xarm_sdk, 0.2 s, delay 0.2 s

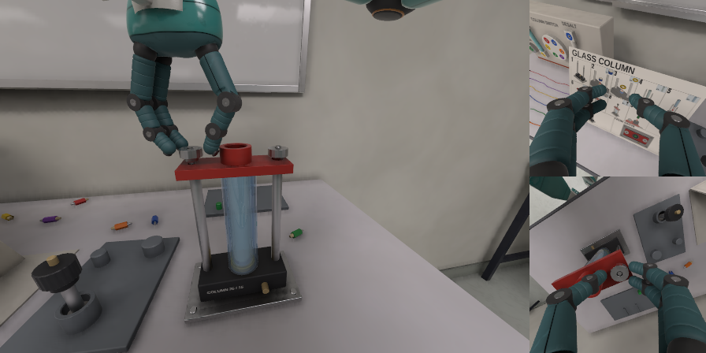R 395 -142 1020, 1 0 -100, 81 58 1, 30, tips 0 -24 146, 12 23 147, -12 23 147. L 588 285 1102, 83 -15 -53, -18 -98 0, 31, tips 0 25 145, 12 -24 147, -12 -23 146. Base. Head -42 21. Camera 177 -62 1058, 70 -62 -36, -67 -75 0
right.set_servo_cartesian([395.2, -141.8, 1020.5, 179.5, 0.2, 125.7])
right.set_gripper_position(204)
right.move_thumb(0.0, -24.3, 145.6)
right.move_index(11.5, 23.3, 146.6)
right.move_middle(-11.5, 22.9, 146.6)
left.set_servo_cartesian([588.2, 284.8, 1102.4, -179.8, -57.7, -10.5])
left.set_gripper_position(210)
left.move_thumb(0.0, 24.6, 145.5)
left.move_index(11.5, -23.7, 146.9)
left.move_middle(-11.5, -23.5, 146.1)
base.move(0.0, 0.0, 0.0)
head.move(-41.7, 20.9)

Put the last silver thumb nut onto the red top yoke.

right.set_servo_cartesian([396.8, -142.2, 1020.4, 180.0, 0.5, 180.7])
right.set_gripper_position(209)
right.move_thumb(0.0, -24.4, 145.8)
right.move_index(11.5, 23.7, 146.7)
right.move_middle(-11.5, 22.5, 146.2)
left.set_servo_cartesian([588.4, 284.8, 1102.4, -179.8, -57.7, -10.4])
left.set_gripper_position(211)
left.move_thumb(0.0, 24.5, 145.5)
left.move_index(11.5, -24.2, 146.9)
left.move_middle(-11.5, -23.6, 146.0)
head.move(-41.6, 20.9)
